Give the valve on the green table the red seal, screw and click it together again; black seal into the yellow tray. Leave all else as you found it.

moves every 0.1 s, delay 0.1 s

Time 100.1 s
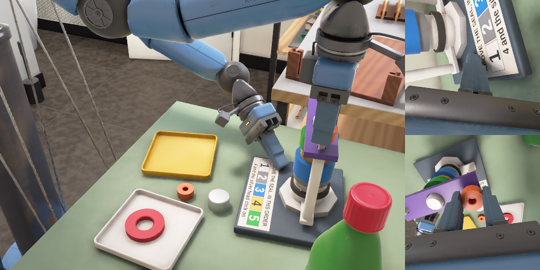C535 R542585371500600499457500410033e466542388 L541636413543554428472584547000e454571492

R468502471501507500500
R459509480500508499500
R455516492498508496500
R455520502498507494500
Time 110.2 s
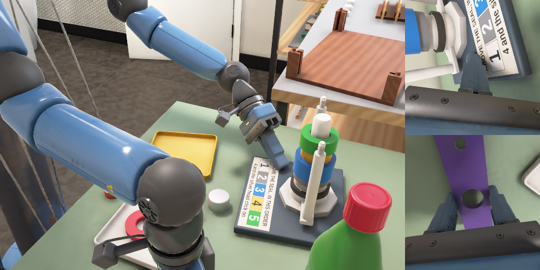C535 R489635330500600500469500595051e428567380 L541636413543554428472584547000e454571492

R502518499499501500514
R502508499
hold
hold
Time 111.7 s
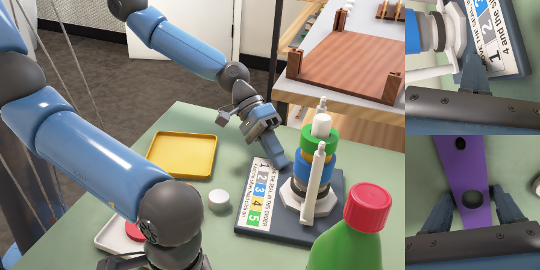C535 R489642330501600500471501596065e428567379 L541636413543554428472584547000e454571492

R502479499501497501510
R502485500501477501500
R502497499500456500500
R502502499500447500500
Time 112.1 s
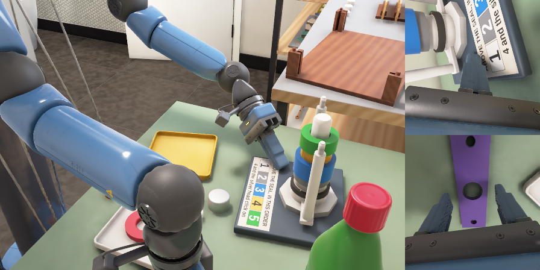C535 R489635330500600500440500580075e428567380 L541636413543554428472584547000e454571492

R502502499500446500500
R502501499500446500500
R501501500500446500500
R502501500500446500500
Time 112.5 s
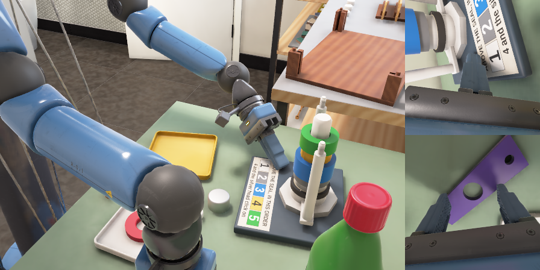C535 R489635330500600500402500520075e428567380 L541636413543554428472584547000e454571492

R502500501499448500500
R502492512496464497500
R503483525493480492500
R509479534492487490500
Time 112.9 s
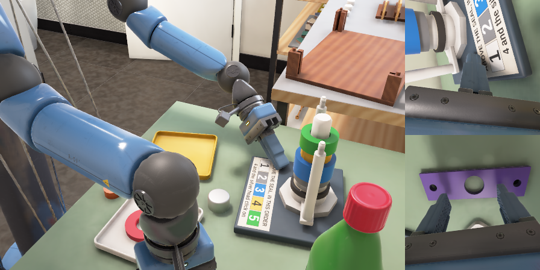C535 R489631336507600495411504454075e422571386 L541636413543554428472584547000e454571492

R516478537492488489500
R522480537492488489500
R525481537492488489500
R526482537491487489500
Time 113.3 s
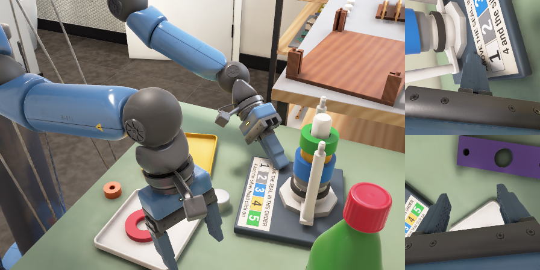C535 R496622351523596486421510440075e414574395 L541636413543554428473584547000e454571492

R526482536491487490500
R528482536492488490500
R530482535491488489500
R530483535491488489500
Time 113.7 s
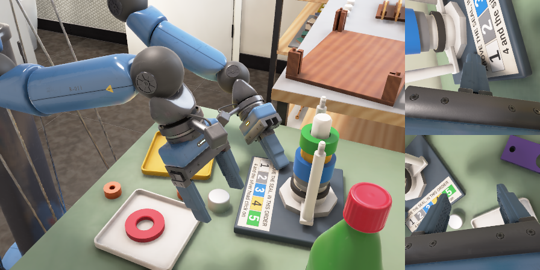C535 R508612369544587479438512422075e407576402 L541636413543554428473584547000e454571492

R531484534491488489500
R533484533491487489500
R535484532491487490500
R538484530491488490500
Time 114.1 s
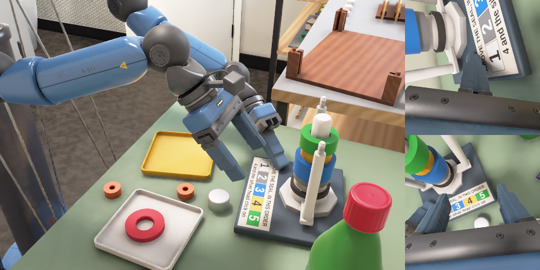C535 R520605383560577477454509412075e407576403 L541636413543554428473584547000e454571492

R540485526491488489500
R540490517491489490500
R537494508492491492500
R523498502496494495500
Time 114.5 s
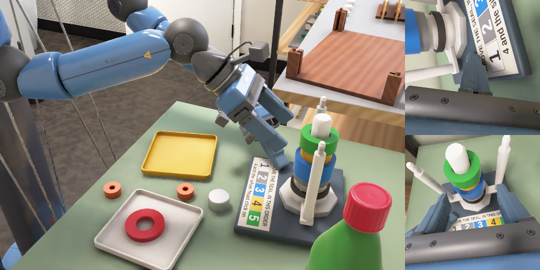C535 R538599394576562479472501404075e415575405 L541636413543554428472584547000e454571492

R508501499499498498500
R502501498
hold
R505503498
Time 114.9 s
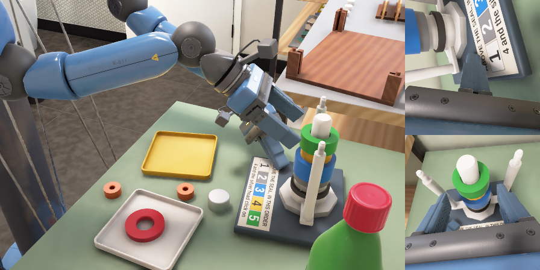C535 R540598394577560480474500403075e416575405 L541636413543554428473584547000e454571492

R516508495500500501500
R527511491
R528509491
R523505494
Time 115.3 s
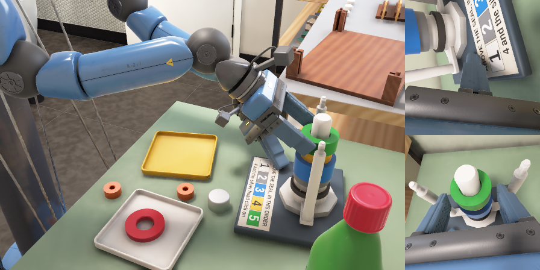C535 R548601391577560479474500403075e424572404 L541636413543554428472584547000e454571492

R513503497
R505502498
hold
R502501499500500500485
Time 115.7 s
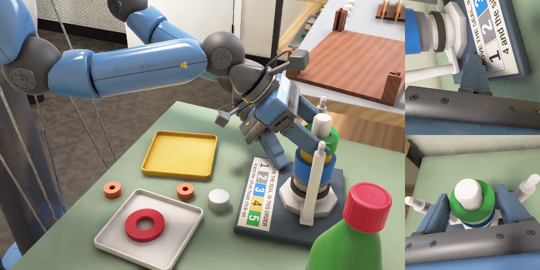C535 R551602390577560479474500403075e427571404 L541636413543554428473584547000e454571492

hold
hold
hold
hold
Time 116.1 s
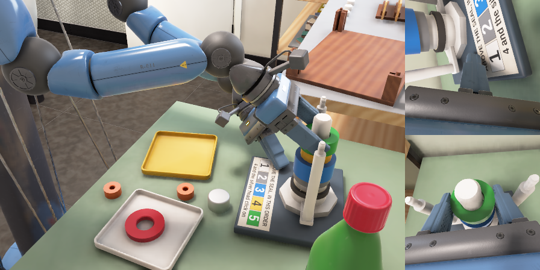C535 R551601390577560479474500403063e427571404 L541636413543554428473584547000e454571492

hold
R502502499500500500495
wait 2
R503481499
R503462499
R502458499
R500464498500500501500
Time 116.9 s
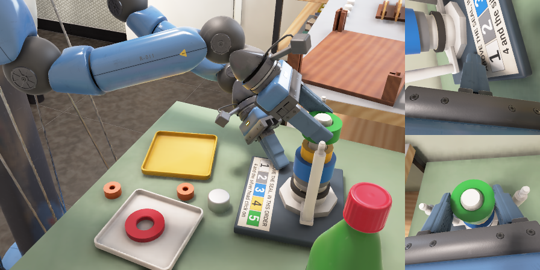C535 R551593391577560479474500403063e428571404 L541636413543554428473584547000e454571492

R488471491501505503500
R474481482502510504500
R464496476503513504500
R458509473502514504500
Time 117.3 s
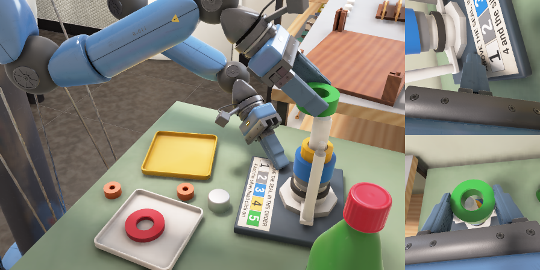C535 R542578385573563473465501406063e425572403 L541636413543554428473584547000e454571492

R458519472501515504500
R460527471501515503500
R464534472500515502500
R468539474500515502500
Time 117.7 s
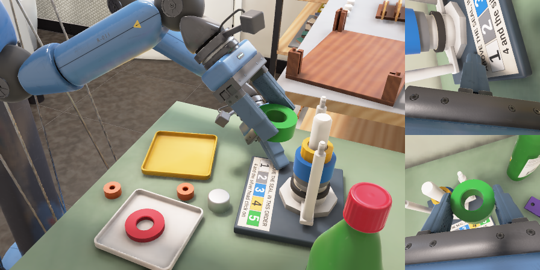C535 R523587373562567460445501416063e411575403 L541636413543554428472584547000e454571492

R473543477499515502500
R478545479499515501500
R483548480498515499500
R488550482497515499500
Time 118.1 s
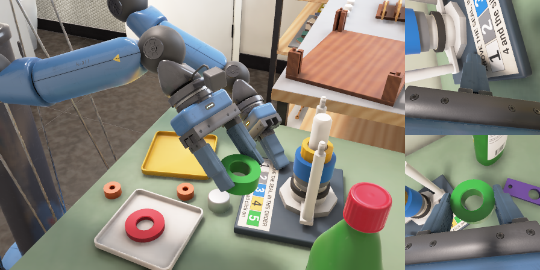C535 R511606363551567446427499431063e403576404 L541636413543554428472584547000e454571492

R492551484497514498500
R496551486497514498500
R499546490497512498500
R502538493497510498500
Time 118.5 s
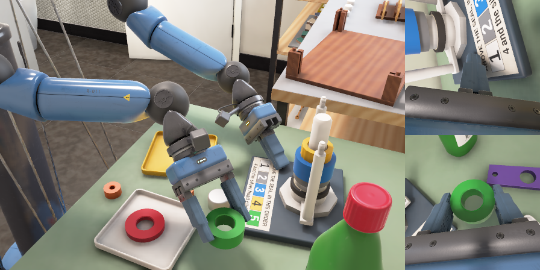C535 R508625357541563434415499447063e406576404 L541636413543554428472584547000e454571492

R502528496
R502518498500502499514
R501510499
hold
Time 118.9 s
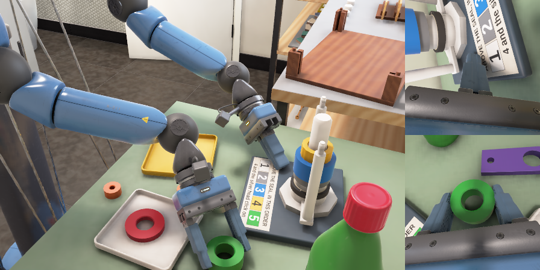C535 R508638355536560428411500455063e412575403 L541636413543554428473584547000e454571492

hold
hold
hold
hold
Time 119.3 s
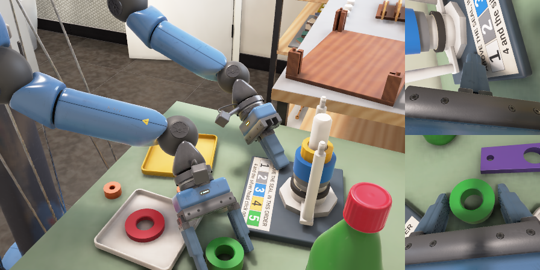C535 R508639355536560429411500455077e413575403 L541636413543554428473584547000e454571492

hold
R502484499
R502469501501499501487
R502469512502493502500
R503476522503487503500
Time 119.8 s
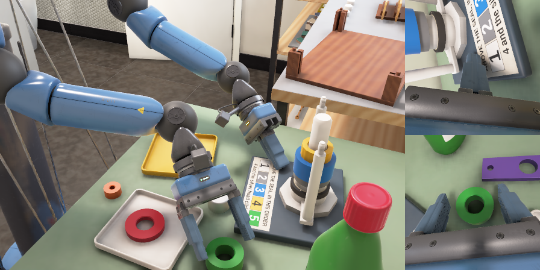C535 R508628358539561431413500451075e408576404 L541636413543554428473584547000e454571492

R508480527504485503500
R516481528503484503500
R522482527502483502500
R524483527502483501500
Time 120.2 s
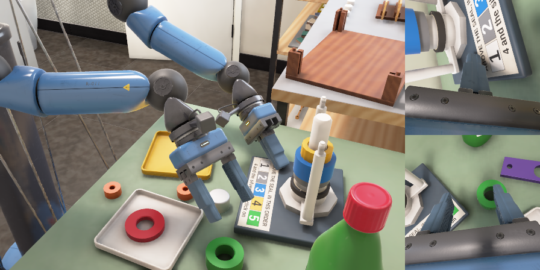C535 R511620369550566443425499434064e403576404 L541636413543554428473584547000e454571492

R525483526502484500500
R526484525501484500500
R528485525500484499500
R529486525500484498500
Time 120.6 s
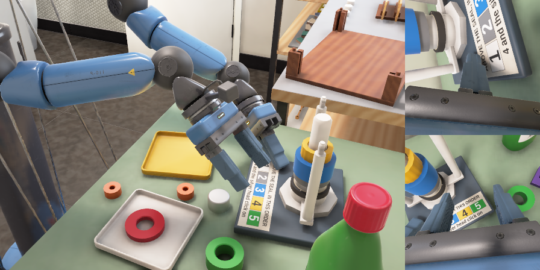C535 R522611381562566458444500417064e406576405 L541636413543554428473584547000e454571492

R530486523499484497500
R531487521499484497500
R531492516499485497500
R529495511499488496500
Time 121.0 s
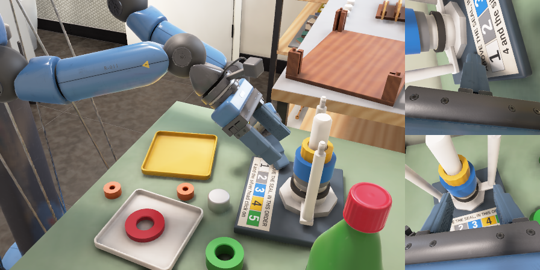C535 R536605392574562476469500405064e413575405 L541636413543554428472584547000e454571492

R518498505499493498500
hold
hold
hold
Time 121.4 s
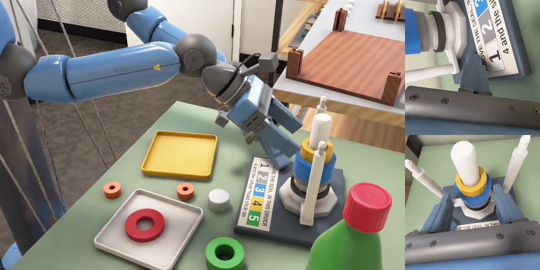C535 R540604394577561480475500403064e416575405 L541636413543554428473584547000e454571492

hold
hold
R516507495500500500500
R529511492
R529509492
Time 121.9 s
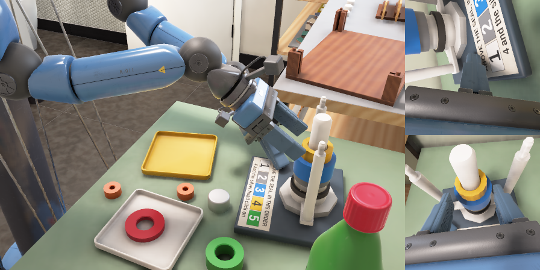C535 R544605392577560480475500403064e418574405 L541636413543554428473584547000e454571492

R523506494
R513503496
hold
R502501499
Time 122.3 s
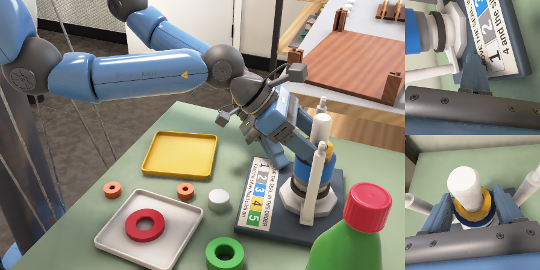C535 R551607391577560480475500403064e427571404 L541636413543554428473584547000e454571492

R502501499500500500460
R503501499500500500460
R502502499500500500460
hold
hold
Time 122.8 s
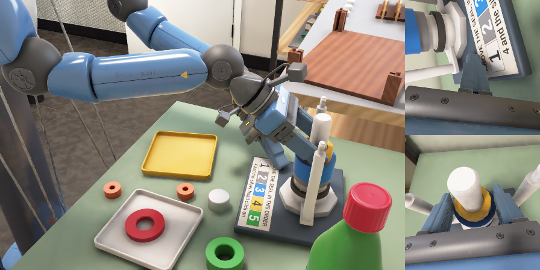C535 R551607390577560480475500403064e427571404 L541636413543554428473584547000e454571492

hold
hold
hold
R503502499500500500460
R503502499500500500490
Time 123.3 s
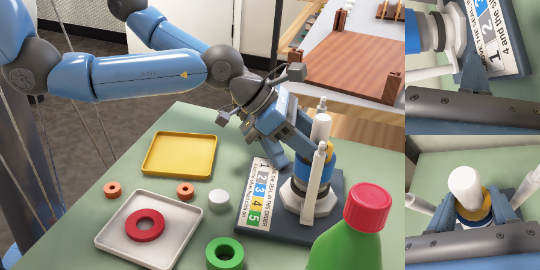C535 R551607391577560480475500403053e427571404 L541636413543554428473584547000e454571492

R503501499501500500490
R503498499500500500490
R503494499
R503490499
R502485499
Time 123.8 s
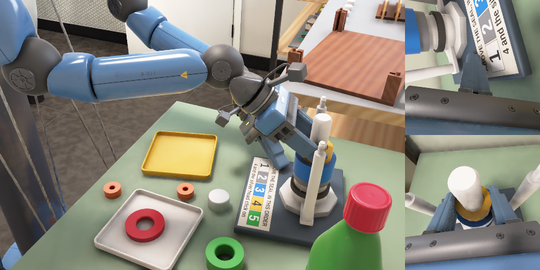C535 R552606391578560480475500403053e427571404 L541636413543554428472584547000e453571492

R502491499
R502494499
R502494499501500501500
R502494499
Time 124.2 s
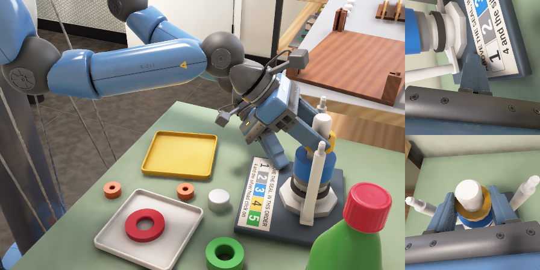C535 R552600391577560480475500403053e427571404 L541636413543554428472584547000e454571492

R502497499
hold
hold
hold
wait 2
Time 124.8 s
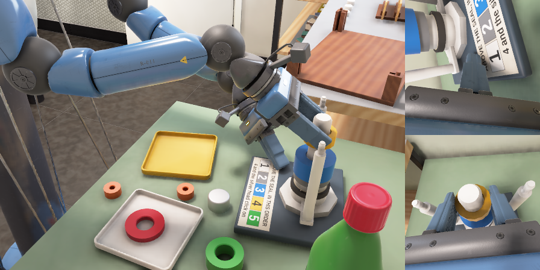C535 R551599391577560480475500403053e427571404 L541636413543554428472584547000e454571492

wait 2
R502485499
R503467499
R503464499
R501469498 L499509500
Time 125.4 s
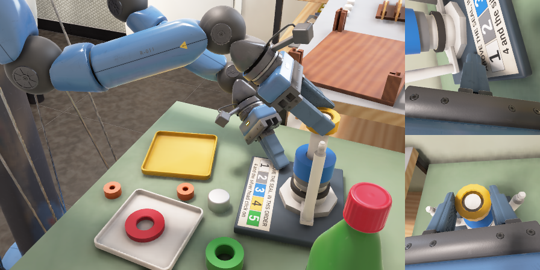C535 R551589391577560480475500403053e428571404 L541636413543554428473584547000e454571492

R492474492500502500500 L498495502
R480481485500504500500 L497477505
R468494480500505500500 L497460515501497500500
R460506478500505501500 L493457528501495500500
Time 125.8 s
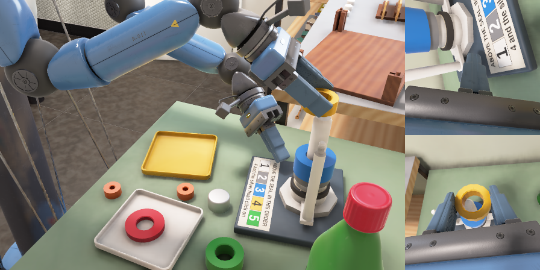C535 R546579386576561477471501404053e427571403 L541629414542556429471583548000e450573494

R458516477500506500500 L492459536500494500500
R460522478499506500500 L493463540500493500500
R464527478499506500500 L494467542500493500500
R467530478500506500500 L496468542500494500500
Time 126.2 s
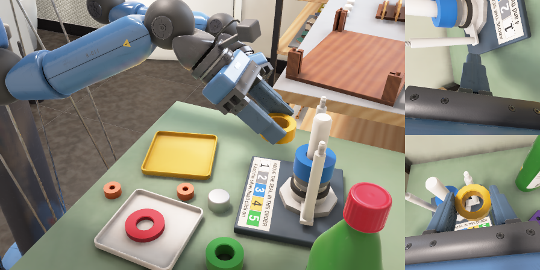C535 R526588374573561470462500408053e407576403 L536610433550557434466582545000e435576505

R468532480500505500500 L496471539500495500500
R469534482500505500500 L495476534499495500500
R471536483500506500500 L496486520
R473538484500506500500 L499495506
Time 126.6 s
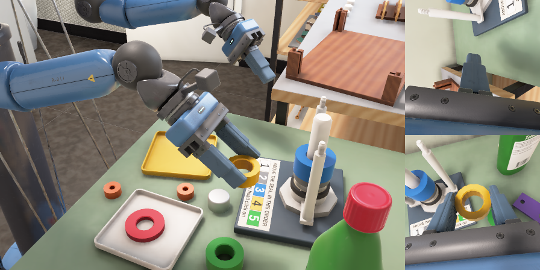C535 R512604366571561464454500411053e393577405 L535599447554556437463583542000e427577508

R477541485499505500500
R481544488499505500500
R487542492500505500500
R492536495500504500500
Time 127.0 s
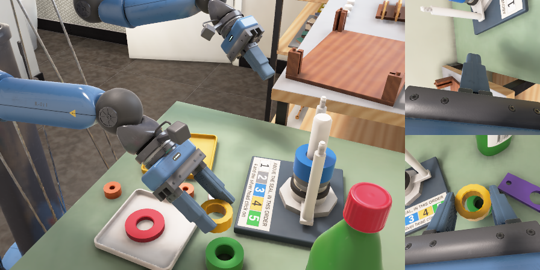C535 R504622360568560458448500415053e388576407 L535599447554556437463583542000e428577508

R497520498500503500500
R499506500
hold
hold
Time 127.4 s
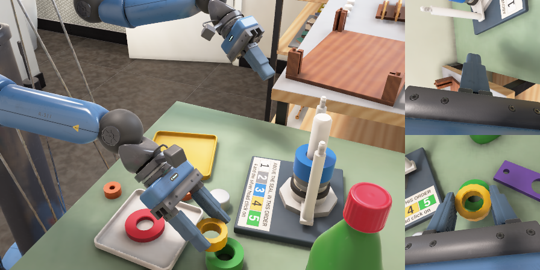C535 R503628360567560457446500416053e388576407 L535599447554556437463583542000e428577508

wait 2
R499499501
R498498501
R498498500
hold
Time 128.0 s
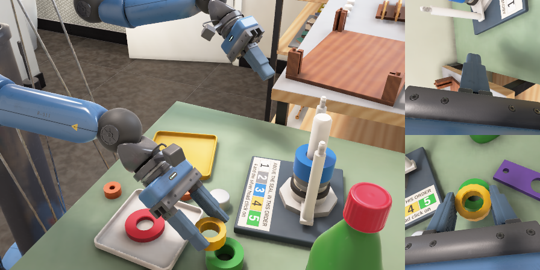C535 R502627360567560457446500416053e388576407 L535599447554556437463583542000e428577508

R500499500
hold
R501500500
R509502494
R519504488
R516509489 L500500500
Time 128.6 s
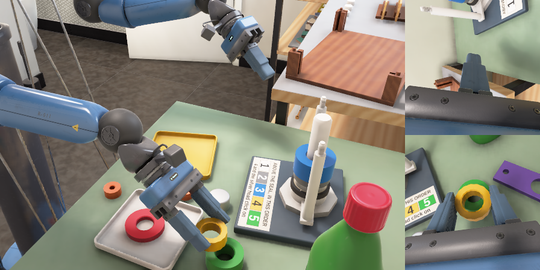C535 R504628359567560457446500416053e390576407 L535599447554556437463583542000e428577508

R508512494500500500515 L500500500
R502508498
hold
R499500501
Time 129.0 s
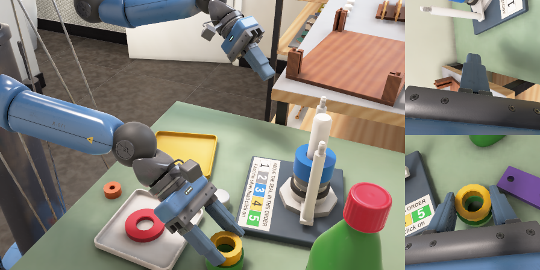C535 R509632356567560457446500416061e395577405 L535600447554556437463583542000e427577508

hold
hold
hold
R500485500
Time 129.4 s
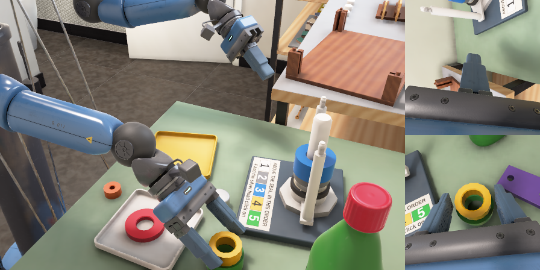C535 R509632356567560457446500416068e395577405 L535599447554556437463583542000e427577508

R500471503500499500514
R501471518500496500500
R505476533500493500500
R515481540500492500500
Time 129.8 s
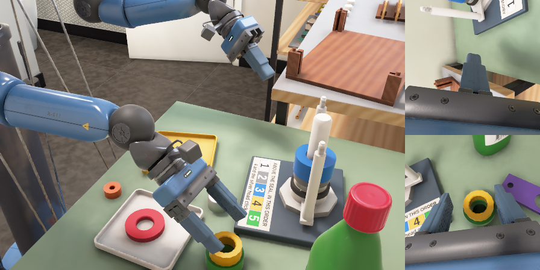C535 R509622359568560458448500415068e393576406 L535599447554556437463583542000e427577508

R524485541500492500500
R531489539500491500500
R535491537500491500500
R536493535500491500500
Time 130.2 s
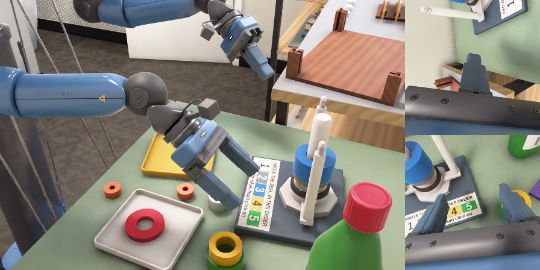C535 R520615379573560468461500408082e399577404 L535599447554556437463583542000e427577508

R537494533501491500500
R536497526501492500500
R533499518500493500500
R520500509
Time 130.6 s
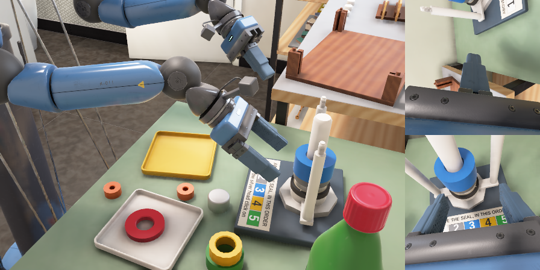C535 R536613392577560478472500404082e413575405 L535599447554556437463583542000e427577508

R506500502
hold
hold
hold
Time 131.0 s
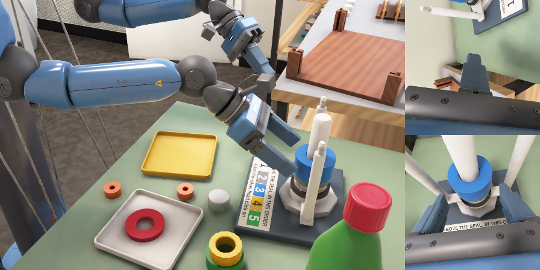C535 R540613394577560479474500403082e415575405 L535599447554556437463583542000e427577508

R513505496500499500500
R526509493
R528507492
R521504494
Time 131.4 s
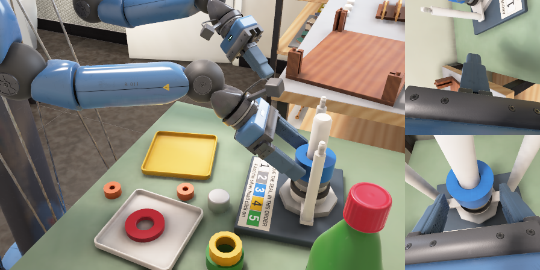C535 R545615392577560480475500403082e420573404 L535599447554556437463583542000e427577508

R511500497
hold
hold
R499500500500500500485
